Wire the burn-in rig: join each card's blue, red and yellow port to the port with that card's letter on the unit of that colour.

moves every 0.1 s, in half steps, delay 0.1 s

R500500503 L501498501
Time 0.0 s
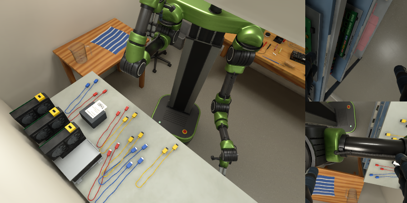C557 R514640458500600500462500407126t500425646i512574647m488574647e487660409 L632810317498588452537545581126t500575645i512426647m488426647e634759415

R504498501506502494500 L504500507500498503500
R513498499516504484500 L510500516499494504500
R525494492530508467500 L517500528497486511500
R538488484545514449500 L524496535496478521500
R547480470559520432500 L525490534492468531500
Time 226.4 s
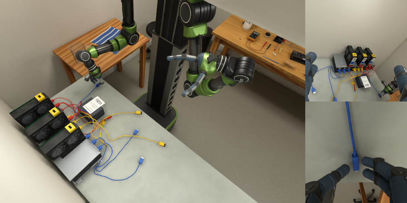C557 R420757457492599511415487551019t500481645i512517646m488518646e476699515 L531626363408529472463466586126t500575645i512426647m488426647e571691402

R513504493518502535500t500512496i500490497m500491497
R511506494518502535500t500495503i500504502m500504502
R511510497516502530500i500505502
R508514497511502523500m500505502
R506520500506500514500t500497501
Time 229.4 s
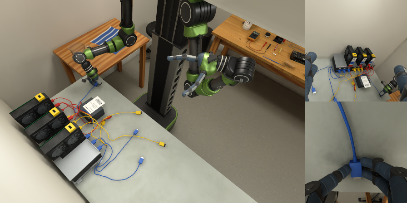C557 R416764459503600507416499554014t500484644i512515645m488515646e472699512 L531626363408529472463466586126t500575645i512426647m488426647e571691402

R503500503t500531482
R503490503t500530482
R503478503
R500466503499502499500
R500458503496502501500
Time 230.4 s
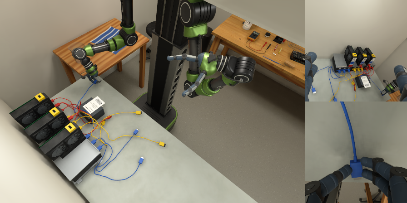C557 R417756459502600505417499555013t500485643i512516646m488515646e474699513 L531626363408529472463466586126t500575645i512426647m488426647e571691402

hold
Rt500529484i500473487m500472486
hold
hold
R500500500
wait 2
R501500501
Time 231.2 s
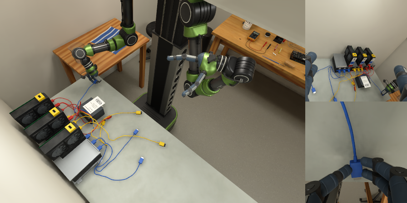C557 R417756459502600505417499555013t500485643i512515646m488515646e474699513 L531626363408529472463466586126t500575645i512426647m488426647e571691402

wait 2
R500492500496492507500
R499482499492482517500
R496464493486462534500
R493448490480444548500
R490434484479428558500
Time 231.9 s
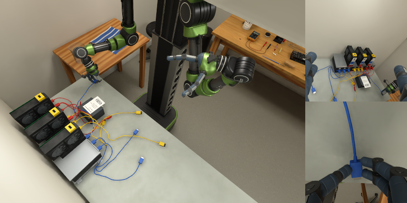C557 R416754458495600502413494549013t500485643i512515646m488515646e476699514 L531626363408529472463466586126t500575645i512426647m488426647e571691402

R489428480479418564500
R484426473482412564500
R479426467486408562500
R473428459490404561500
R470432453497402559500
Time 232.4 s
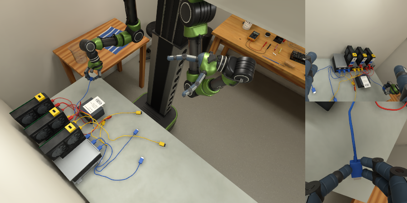C557 R412740453460588474409458499013t500485643i512515646m488515646e484698522 L531626363408529472463466586126t500575645i512426647m488426647e571691402

R466438446501400558500
R465442439508400557500
R459446434514400554500
R456452431520400551500
R452458426525400548500t500528485m500471485
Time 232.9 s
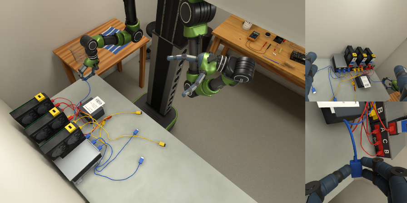C557 R406729442455574449443433453013t500485643i512515646m488515646e481699521 L531626363408529472463466586126t500575645i512426647m488426647e571691402

R448466425533400544500
R445474422540402540500
R442480422547402535500
R441488421554404531500
R439494422561406524500
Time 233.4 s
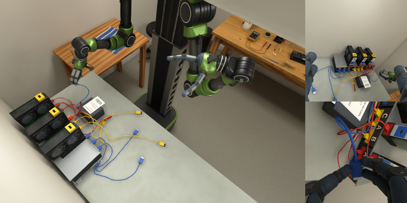C557 R396723427471575440505439421013t500485643i512515646m488515646e468699507 L531626363409529472463466586126t500575645i512426647m488426647e571691402

R441498424566410516500
R442500425571414509500
R445502428572422501500
R446506432568430497500
R452508441555448496500
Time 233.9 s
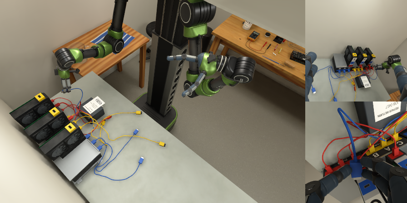C557 R385724411494595469562480424013t500485643i512515646m488515646e447690479 L531626363409529472463466586126t500575645i512426647m488426647e571691402

R458510449538466496500
R467508462
R476506476508492500500
R484504487
hold
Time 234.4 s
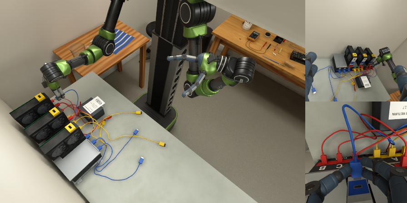C557 R378726403500599490575493434013t500485643i512515646m488515646e440682467 L531626363408529472463466586126t500575645i512426647m488426647e571691402

hold
hold
hold
R496498499499500499500
R490496493497500500500
R486496489
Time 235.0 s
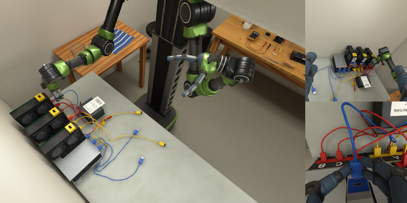C557 R377726402500599490575494435013t500485643i512515646m488515646e440682467 L531626363408529472463466586126t500575645i512426647m488426647e571691402

R484496487
R489502489
R493506493
R493504493
R487502490
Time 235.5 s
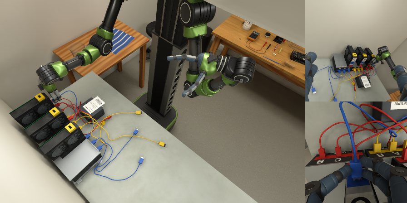C557 R375726400500599489576493435013t500485643i512515646m488515646e438680465 L531626363408529472463466586126t500575645i512426647m488426647e571691402

R482500482497500500500
R475498475496500501500t500528486i500472486m500471484
R473498473
R477498480t500530482i500473487m500473487
R492498494499500501500
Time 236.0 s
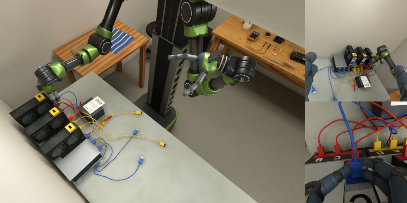C557 R373726398500599488575492435013t500485643i512515646m488515646e436677462 L532626364408529472463466587126t500575645i512426647m488426647e571691402

R500498506500502500500
R503498506500502500500
hold
hold
R501498504
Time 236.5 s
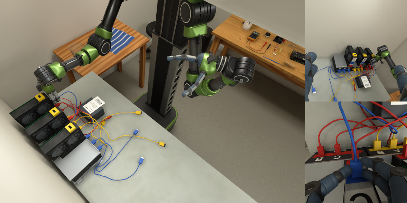C557 R373726398500599489575492435013t500485643i512516646m488515646e437678463 L531627363409530472463466586126t500575645i512426647m488426647e571691402

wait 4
R501498504
R503498506
hold
hold
hold
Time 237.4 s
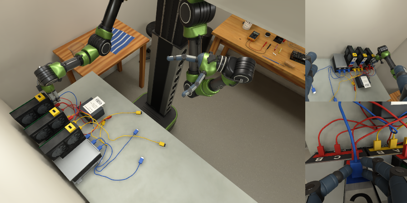C557 R373726398500599488575492435014t500485643i512516646m488516647e437678464 L531626363408529472463466586126t500575645i512426647m488426647e571691402

Rt500516493i500486495m500485494
Rt500501500i500499500m500499500
Rt500499500i500501500m500501500
Rt500498500i500502500m500503500
Rt500498499i500503499
Rm500502500
Rt500498500
Rm500503500
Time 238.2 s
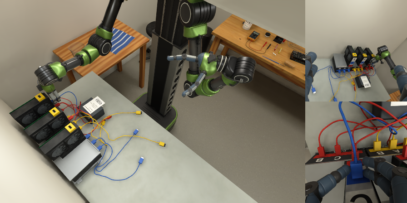C557 R374726399500599488575492435021t500482643i512520646m488519647e437679464 L531626363408529472463466586126t500575645i512426647m488426647e571691402

R500494503t500498502i500502501
R503486506t500497502
R510472516t500489502i500510501m500509500
R523458528496504501500t500481501i500517500m500517500
R533452541486512503500t500475501i500524500m500524500
R540456551470526504500t500475500i500525500m500525500
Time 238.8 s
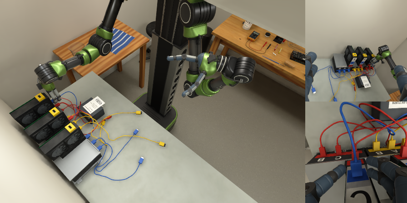C557 R375722400499599487575492434048t500467646i512532647m488532647e439681466 L531626363408529472463466586126t500575645i512426647m488426647e571691402

R542468554452544506500
R541482552439560504500
R540494551431572501500
R538498550428580496500
R541502550431586490500
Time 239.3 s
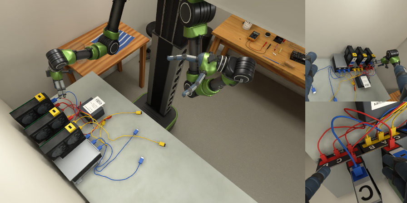C557 R382717408489592461555473421089t500446646i512553647m488553647e447691480 L531626363408529472463466586126t500575645i512426647m488426647e571691402

R542502548435590483500
R542506548439592476500
R544508547445594470500
R542512545449596466500
R544514544455596460500
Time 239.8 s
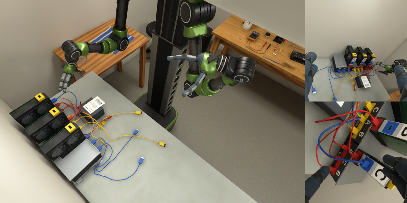C557 R390718417465570438497433426090t500446646i512553647m488553647e462698501 L531626363408529472463466586126t500575645i512426647m488426647e571691402

R542516542459596456500
R542518540466596452500
R542520540470598448500
R541522538476598445500
R540524537482596442500
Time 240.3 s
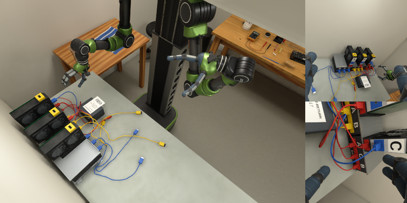C557 R397721424448569449440429464090t500446646i512553647m488553647e469699508 L531626363408529472463466586126t500575645i512426647m488426647e571691402

R538524535487596439500
R537524534493594436500
R537524531499592434500
R535524530504590434500
R535522527510588431500
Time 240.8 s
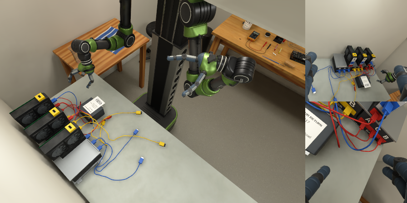C557 R404726430454584473411455512090t500446646i512553647m488553647e468699508 L531626363408529472463466586126t500575645i512426647m488426647e571691402

R535522524516586431500
R535520518520580429500
R531516514520570435500
R524512510518554448500
R517508506514536463500
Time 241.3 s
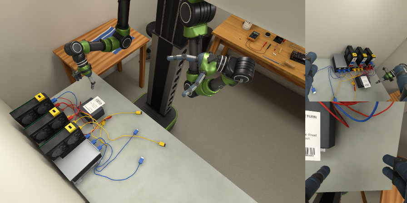C557 R412731434491600500421493561090t500446646i512553647m488553647e462698502 L531626363408529472463466586126t500575645i512426647m488426647e571691402

R510504504
hold
hold
hold
hold
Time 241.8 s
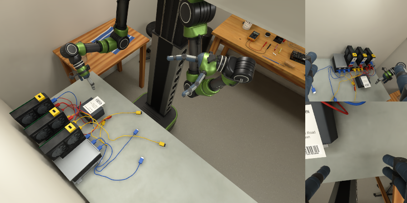C557 R414731435504600505428499570090t500446646i512553647m488553647e460698501 L531626363408529472463466586126t500575645i512426647m488426647e571691402

hold
hold
hold
R500500500
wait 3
B500501500
B500506500
B500514500
B500525500
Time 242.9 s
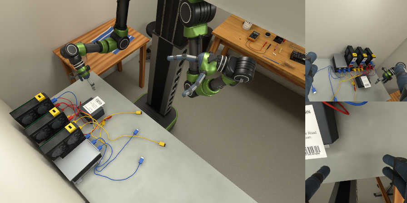C557 R414732434504600505428499570090t500446646i512553647m488553647e460698500 L531626363409530472463466586126t500575645i512426647m488426647e572691402

B500535500
B500545500
B500552500
B500558500
B500561500
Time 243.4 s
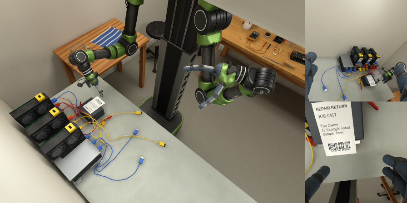C557 R433732418504600505428499570090t500446646i512553647m488553647e479698484 L550626346409529472463466586126t500575645i512426647m488426647e590691385

B500563500
B500563500
B500562500
B500559500
B500554500
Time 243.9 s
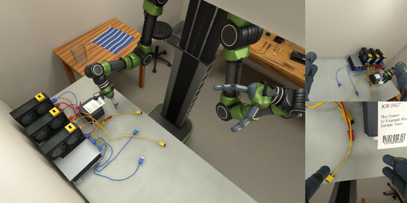C557 R457732396504600505428499570090t500446646i512553647m488553647e503698463 L574626325408529473463466586126t500575645i512426647m488426647e614691364

B500547500
B500539500
B500530500
B500519499
B500508500
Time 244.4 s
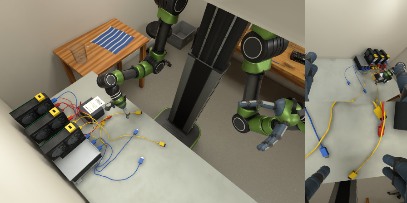C557 R470731384504600506428499570090t500446646i512553647m488553647e515698452 L588627313408529473463466586126t500575645i512426647m488426647e627691353

hold
hold
hold
hold
R504498499
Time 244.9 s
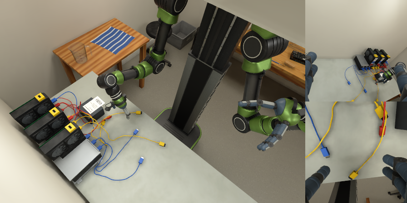C557 R470732384504600505428499570090t500446646i512553647m488553647e517698450 L588626313409530472463466586126t500575645i512426647m488426647e628691352

hold
hold
hold
hold
R499520507
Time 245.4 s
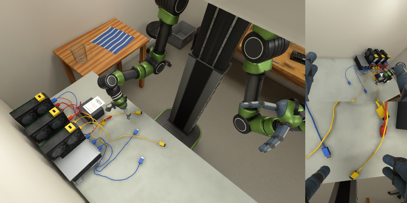C557 R471732384504600505428499570090t500446646i512553647m488553647e517698450 L588626312408529472463466586126t500575645i512426647m488426647e628691352

R501546510
R503588514499500499500
R504618518
R503618520497502500500
R501598518
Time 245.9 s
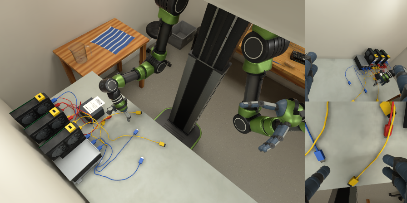C557 R471744386505600505428500570090t500446646i512553647m488553647e519699452 L588626312408529472463466586126t500575645i512426647m488426647e628691352

R501562513
R501532507499500501500
R501512504
hold
hold
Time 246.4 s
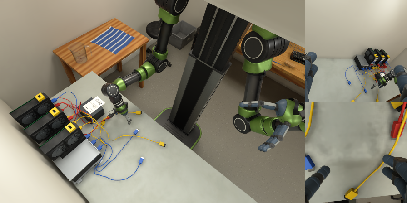C557 R471754387504600504429500570090t500446646i512553647m488553647e521699454 L588626312408529472463466586126t500575645i512426647m488426647e628691352

hold
R503504503492498508500
R504508504480496517500
R508514506469494528500
R510516507460492537500
R510522507460492537500
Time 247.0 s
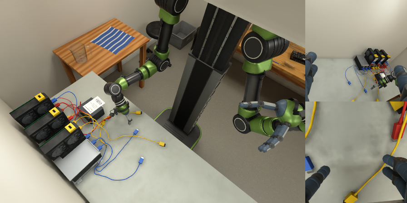C557 R471756387498600497428500569090t500446646i512553647m488553647e525699458 L588626312408529473463466586126t500575645i512426647m488426647e628691352

R507526507466494531500
R501530507476496521500
R496530507
R487522513
R480512520
